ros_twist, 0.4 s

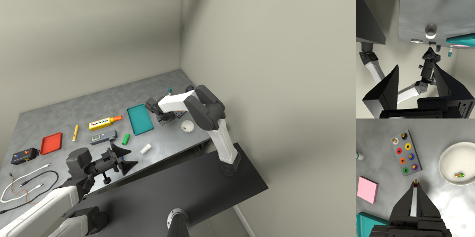R 460 -160 52, 32 -27 -91, -95 -8 -31, 8. L 259 127 104, 28 -91 -31, 91 36 -20, 75. Camera 21 -24 695, 53 -19 -83, -34 -94 0

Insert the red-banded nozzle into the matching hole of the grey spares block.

right_twist: {linear: {x: 0.068, y: -0.074, z: 0.020}, angular: {x: 1.06, y: -0.59, z: -1.26}}
right_gripper: {position: 0.003}
left_twist: {linear: {x: 0.000, y: 0.000, z: 0.000}, angular: {x: 0.00, y: 0.00, z: 0.00}}
left_gripper: {position: 0.075}
